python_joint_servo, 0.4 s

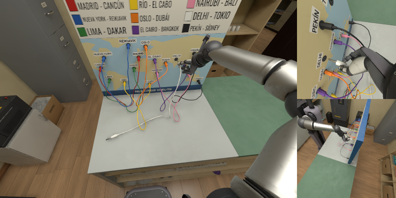R joints 133 48 41 81 -61 -46 144, 648 -232 260, 70 61 -37, -2 -50 -87, 3, tips 14 28 104, 15 50 105, 6 37 52, -9 36 47. Torso joints 790. Base. Head -6 49. Camera 129 -10 610, 66 -6 -75, -10 -99 0
arm.servo_j([2.319, 0.830, 0.719, 1.412, -1.058, -0.807, 2.518])
arm.gripper.move(0.003)
arm.move_thumb(0.014, 0.028, 0.104)
arm.move_index(0.015, 0.050, 0.105)
arm.move_middle(0.006, 0.037, 0.052)
arm.move_ring(-0.009, 0.036, 0.047)
torso.move(0.790)
base.move(0.000, 0.000, 0.000)
head.move(-0.100, 0.850)

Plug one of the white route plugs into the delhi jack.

arm.servo_j([2.284, 0.803, 0.745, 1.354, -1.018, -0.837, 2.478])
arm.gripper.move(0.000)
arm.move_thumb(0.016, 0.043, 0.099)
arm.move_index(0.016, 0.035, 0.099)
arm.move_middle(0.006, 0.038, 0.052)
